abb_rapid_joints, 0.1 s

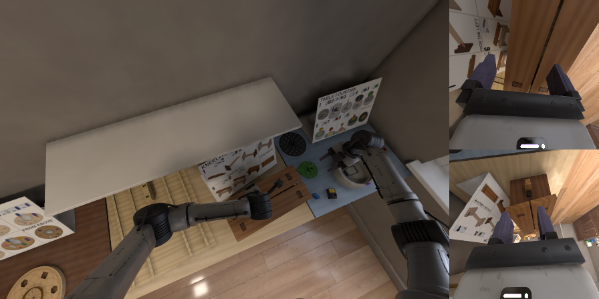R joints 16 48 -17 73 -109 91 65, 439 -477 281, -13 36 -93, -93 -37 -2, 45. L joints 33 1 -86 94 17 -86 22, 324 -145 268, 28 -15 -95, -89 -42 -20, 94. Torso joints 722. Base. Head -5 66. Camera 219 -5 1008, 41 -3 -91, -9 -100 0
T_ROB_R: MoveAbsJ [16.3,48.0,-17.0,73.4,-108.9,91.0,65.3], vmax, fine, tool0;
T_ROB_R: g_MoveTo 44.9;
T_ROB_L: MoveAbsJ [33.5,0.5,-85.9,93.9,17.3,-85.8,22.0], vmax, fine, tool0;
T_ROB_L: g_MoveTo 93.7;
Set_torso [722.5];
Set_base [0.0,0.0,0.0];
Set_head [-4.9,65.9];

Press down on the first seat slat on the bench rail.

T_ROB_L: MoveAbsJ [32.8,2.7,-86.3,97.8,15.2,-85.3,23.3], vmax, fine, tool0;
Set_base [-0.1,0.1,0.0];
